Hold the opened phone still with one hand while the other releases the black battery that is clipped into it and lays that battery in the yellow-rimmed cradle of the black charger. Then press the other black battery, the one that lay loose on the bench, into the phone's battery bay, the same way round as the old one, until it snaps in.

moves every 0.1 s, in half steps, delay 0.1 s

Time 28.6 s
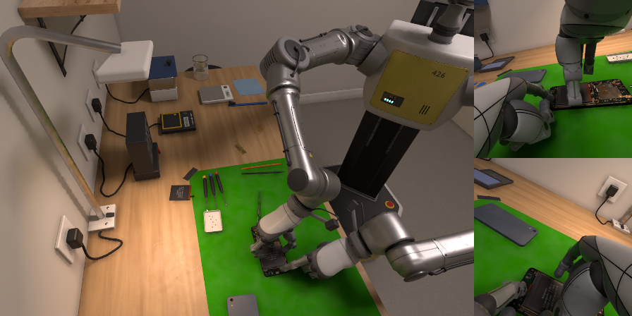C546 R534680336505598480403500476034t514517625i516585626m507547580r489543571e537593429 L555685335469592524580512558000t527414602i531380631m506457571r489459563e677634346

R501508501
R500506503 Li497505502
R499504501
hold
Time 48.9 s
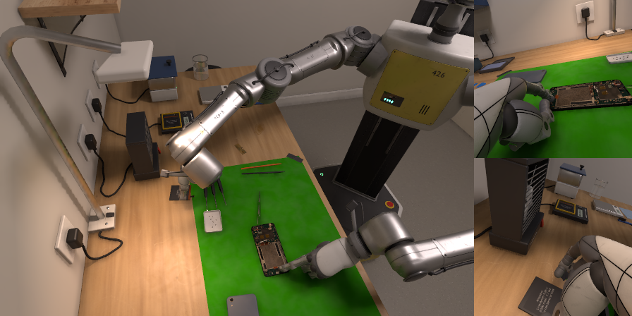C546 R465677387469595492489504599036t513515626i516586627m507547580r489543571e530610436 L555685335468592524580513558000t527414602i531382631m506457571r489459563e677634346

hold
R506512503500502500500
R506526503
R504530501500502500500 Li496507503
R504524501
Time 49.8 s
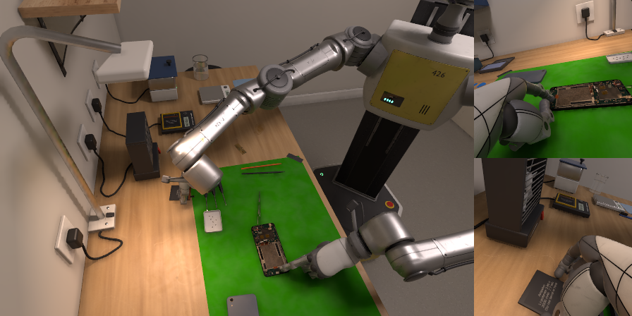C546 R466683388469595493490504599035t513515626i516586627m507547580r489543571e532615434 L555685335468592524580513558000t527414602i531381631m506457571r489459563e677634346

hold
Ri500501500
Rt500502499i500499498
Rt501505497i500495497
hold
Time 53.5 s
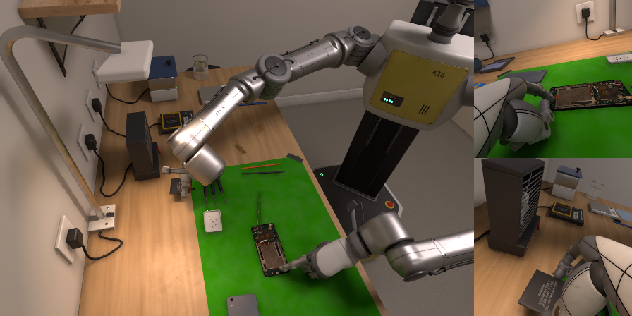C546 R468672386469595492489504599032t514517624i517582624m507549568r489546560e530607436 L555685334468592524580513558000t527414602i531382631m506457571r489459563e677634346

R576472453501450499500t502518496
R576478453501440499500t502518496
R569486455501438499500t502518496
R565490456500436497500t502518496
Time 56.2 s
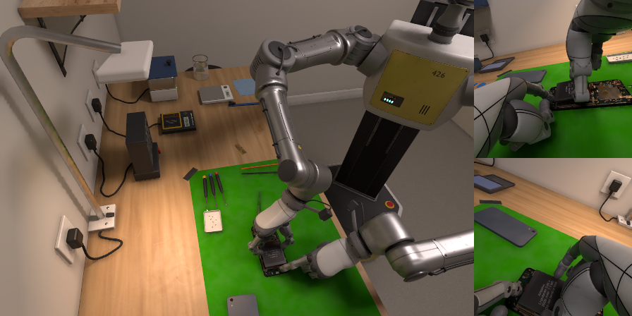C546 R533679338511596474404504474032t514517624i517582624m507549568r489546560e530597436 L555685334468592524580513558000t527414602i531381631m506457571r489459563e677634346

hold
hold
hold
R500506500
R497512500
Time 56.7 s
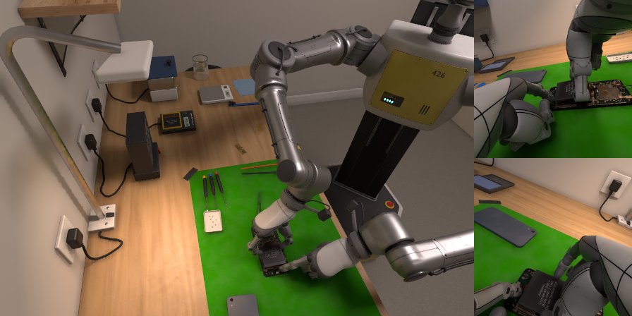C546 R533679338511596474404504474032t514517624i517582624m507549568r489546560e530597436 L555685334468592524580513558000t527414602i531381631m506457571r489459563e677634346

R499514501500502500500
R500510500
R501506501
R500504500
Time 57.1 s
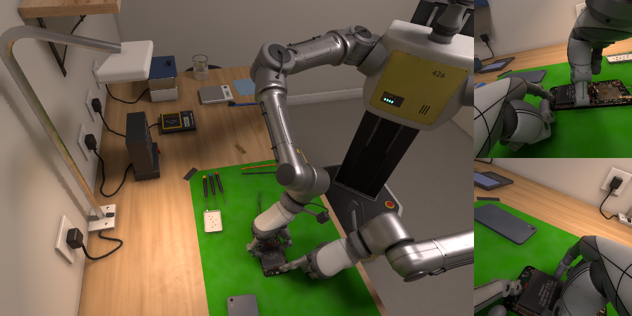C546 R532681338511596474403504474032t514517624i517582624m507549568r489546560e531599436 L555685334468592524580513558000t527414602i531381631m506457571r489459563e677634346

R500504500
R501504501 Li495509503
R501504501
hold
hold
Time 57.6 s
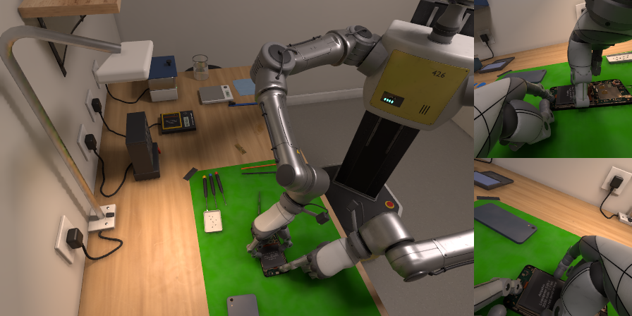C546 R532682338511596474403504474032t514517624i517581624m507549568r489546560e531599436 L555685334468592524580513558000t527414602i531381631m506457571r489459563e677634346

R500500500
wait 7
Rt502513498i501488497
Rt501504499i500496499
Rt500499500i500501500
Rt500499501
Rt500499502i500502500
Rt500498503i500502501
Ri500503501
Rt499497502i500502501
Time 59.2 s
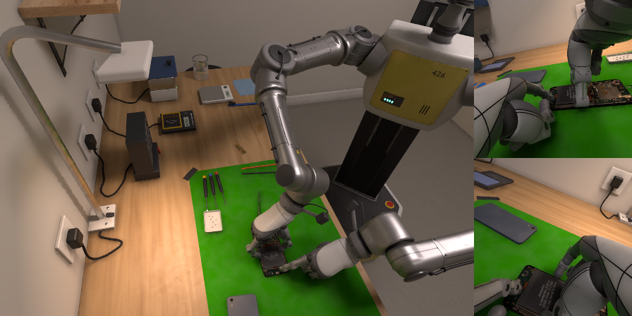C546 R532682338511596474403504474033t514517625i517583624m507549568r489546560e531599436 L555685334468592524580513558000t527414602i531381631m506457571r489459563e677634346

hold
hold
Rt499496500
R501500501t499494500
R503496503t499492500 Li495510503
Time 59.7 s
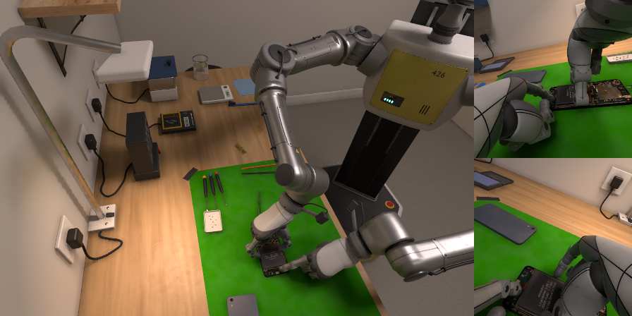C546 R532681338511596474403504474035t514516626i517585625m507549568r489546560e531599436 L555685334468592524580513558000t527414602i531381631m506457571r489459563e677634346

Rt499491500
Rt499496500m500500501r500500501
R500498500t500499500
Rt501505500i499501502m500499506r500498505
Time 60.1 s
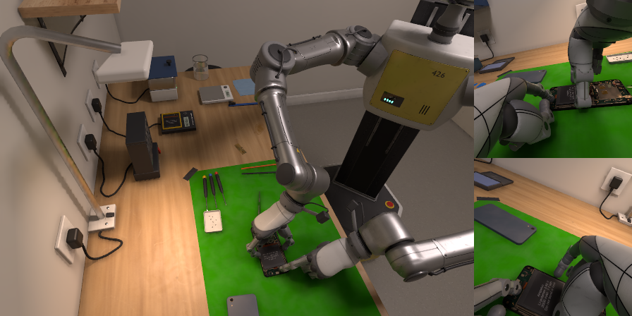C546 R532681338511596474403504474042t512508627i517585625m507549568r489546561e531599436 L555685334468592524580513558000t527414602i531382631m506457571r489459563e677634346

Rt501507499m500500506r500497507
Rt501505499i499499500m500499511r500498508 Li495509503
R503496497503500503500t501506496i500495497r500499506
R507494493507502507500t501505496
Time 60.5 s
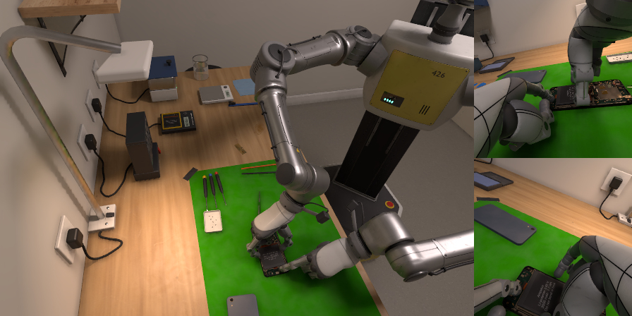C546 R532681338510596475403504474034t514516625i516584625m507547579r489543570e531598435 L555685334468592524580513558000t527414602i531382631m506457571r489459563e677634346

R509494490512502511500i500496498m500500501
R511494488513502512500i500497500 Li496509503
R505500491510502509500t500501500i500497500
R503508497t500502500
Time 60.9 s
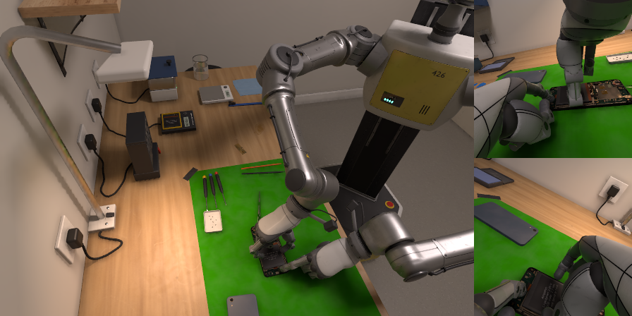C546 R533680336504598482403499476028t515519622i517579624m507547580r489543571e535598431 L555685334468592524580513558000t527414602i531381631m506457571r489459563e677634346

R501514501t500504500
R500516503t500502500i501497499
R500516500t500506499i501492498m500500497r500501498
R500518500t500502500i500501500m500499500r500500501
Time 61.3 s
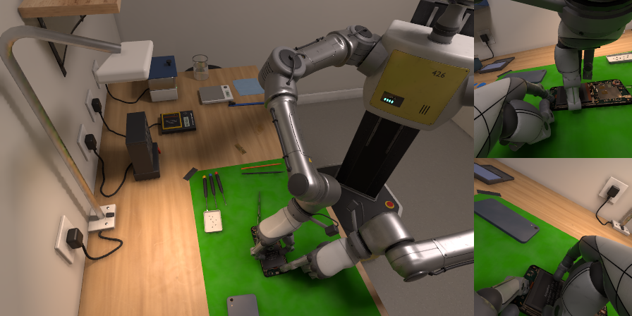C546 R533682336503598483403498476025t515521621i517577623m507547580r489543571e536599429 L555685334468592524580513558000t527414602i531381631m506457571r489459563e677634346

R500520500t500503500i500499500r500500501
R499520501t500506500i500498500m500500498r500500498
R499516501t500505501i500499501m500500496 L501514501
R497508500t500504502i500500501r500500497
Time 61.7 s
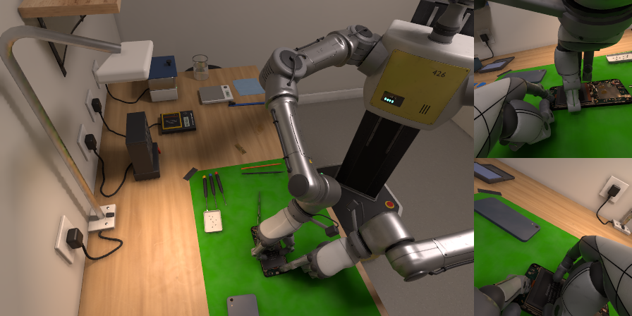C546 R534683336503598483403499476021t515523620i518574622m507547578r489544570e537600429 L555685335468592524580512558000t527414602i531381631m506457571r489459563e677634346

R497498500t500502502i500501501m500500497r500500497
R497484500i500502501m500501497
R499478501m500501498r500501498 L504514501
Rt499498501i499504501m500500506r500500505
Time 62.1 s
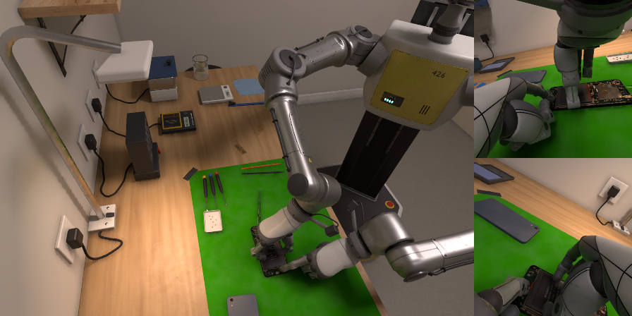C546 R533681336503599483403499476020t516525622i518575623m507547574r489544566e537599429 L555685334468592524580513558000t527414602i531382631m506457571r489459563e677634346

L504512504
Rt500498500 L503512503
hold
R501498501 L503510503
R501484501t499496500i499503500 L496498502i495509503
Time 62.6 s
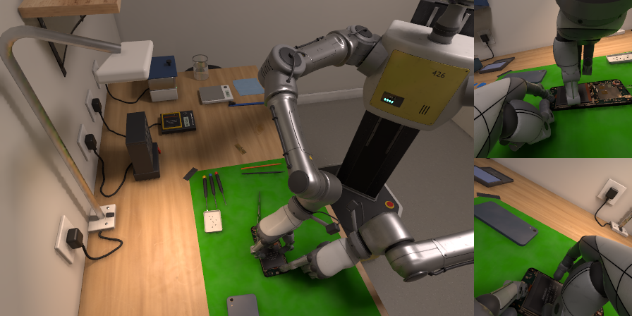C546 R533680336503599483403499476023t515523622i517578624m507547580r489544571e536598429 L555685334468592524580513558000t527414602i531381631m506457571r489459563e677634346

R500464503t498493503i499507503 L486482501
R503442508t498491505i499510506 L486460503
R506426517t497488509i500508508 L493438505
R511416532t497488509i500509508 L512424511i502495499
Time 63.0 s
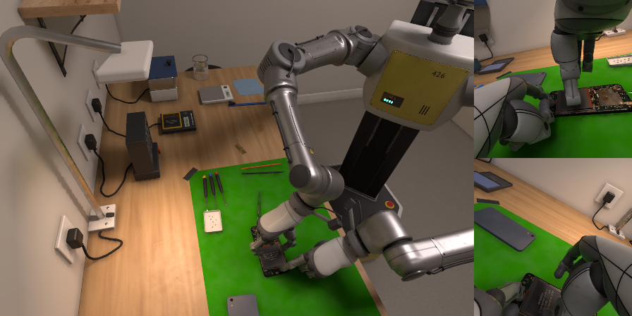C546 R533672337503599483403499476036t514516626i516587628m507547580r489544571e535591432 L552680334470592525580510559000t527414602i527390634m506457571r489459563e675629346

R518414546t498490506i501508506 L529424521i504492497
R521422554t499496502i500505503 L550446535
R521432557 L566472544i503496498
R519448550t500501500 L567490545
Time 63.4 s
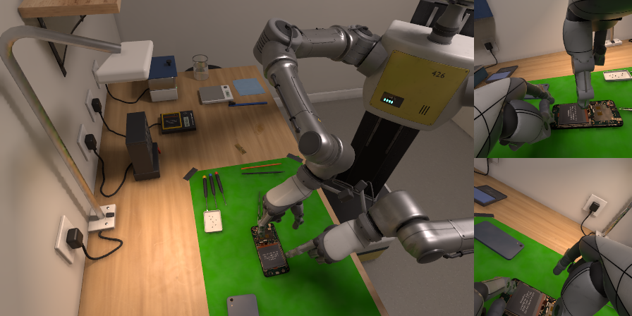C546 R537656346502598482403498476051t511505634i516596636m507547580r489544571e531580441 L559667339470592524580510559000t527414602i530383631m506457571r489459563e684621342

R516460542 L558496540
R511476526 L538498527
hold
hold
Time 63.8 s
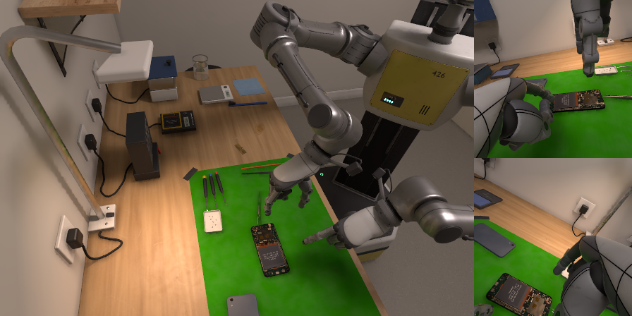C546 R539649353502598482403498476050t511506634i516596636m507547580r489544571e530576446 L569666345470592524580510559000t527414602i531382631m506457571r489459563e691619340

hold
hold
hold
hold
R503496503
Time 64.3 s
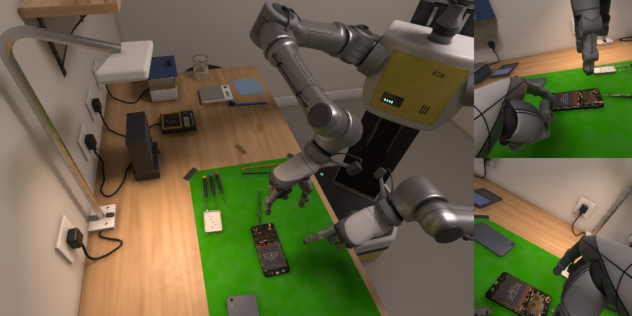C546 R539649353503599483403499476050t511506634i516596636m507547580r489544571e530576446 L569667346471592525580510559000t527414602i531382631m506457571r489459563e691620340

hold
R503498503
hold
hold
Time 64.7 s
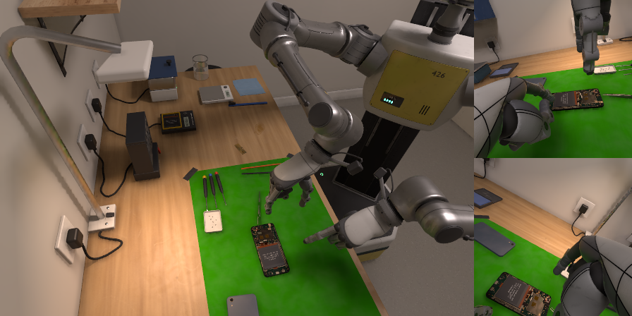C546 R540648353503599483403499476050t511506634i516596636m507547580r489544571e530576446 L569667346471592525580510559000t527414602i531382631m506457571r489459563e691620340

hold
hold
hold
hold
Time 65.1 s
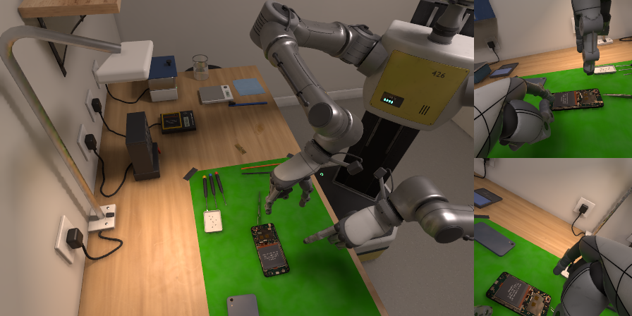C546 R540648353503599483403499476050t511506634i516596636m507547580r489544571e530576446 L569667345471592525580510559000t527414602i531382631m506457571r489459563e691620340

hold
hold
hold
hold
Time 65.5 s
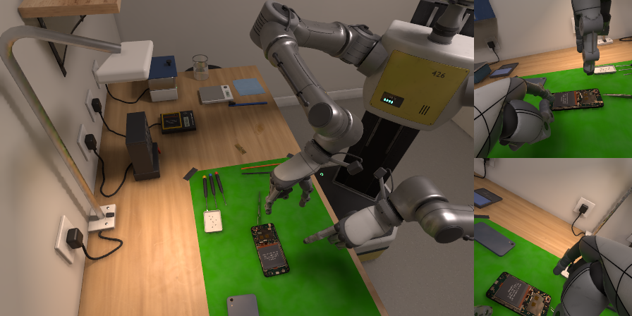C546 R540648353503599483403499476050t511506634i516596636m507547580r489544571e530576446 L569667346471592525580510559000t527414602i531382631m506457571r489459563e691620340

done
